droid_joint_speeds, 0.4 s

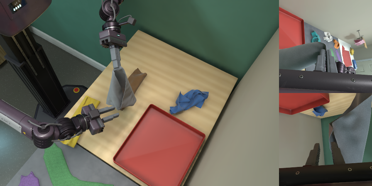R joints 4 20 -8 83 -56 2 6, 520 -68 1027, 45 84 -31, -88 47 0, 26. L joints 81 64 -111 130 3 -21 -50, 478 34 1205, 61 -68 -41, -21 -63 75, 2. Torso joints 947. Base. Camera 817 -381 1957, -24 42 -88, 85 53 2

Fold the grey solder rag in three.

[0.12, -0.10, -0.10, -0.12, 0.08, -0.06, -0.03, 0.77, 0.00, 0.00, 0.00, 0.00, 0.00, 0.00, 0.00, 1.00, 0.000, 0.000, 0.000, 0.000]
